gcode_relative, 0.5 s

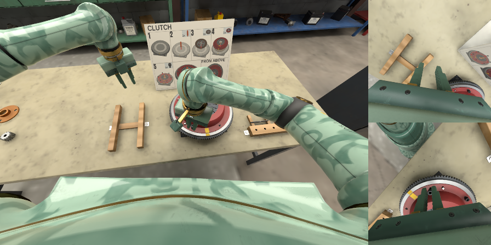R 347 -23 110, 1 0 -100, 38 93 0, 12. L 522 245 159, 1 0 -100, 62 -79 0, 30. Base. Camera 128 2 529, 49 1 -87, 2 -100 0

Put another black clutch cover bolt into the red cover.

T1 G91 G1 X0.3 Y0.1 Z-6.8 A0.0 B0.0 C0.0 S0.0
